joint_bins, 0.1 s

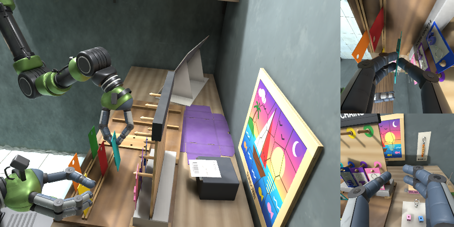R joints 60 -3 115 89 -99 24, 482 -459 201, 100 -3 -9, -3 -100 0, 22, tips 0 -20 145, 12 19 147, -12 19 146. L joints -40 26 99 -1 -72 -139, 530 -230 160, -2 -51 -86, 99 -16 7, 0, tips 0 8 145, 12 -6 147, -12 -6 147. Torso joints 585. Base. Camera 565 -845 614, 16 85 -50, 99 -13 9

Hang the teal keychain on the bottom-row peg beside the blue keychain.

128 128 128 128 128 128 44 128 128 128 128 128 128 128 128 128 137 127 127 132 129 125 0 128 128 128 128 128 128 128 128 128 128 128 128 128
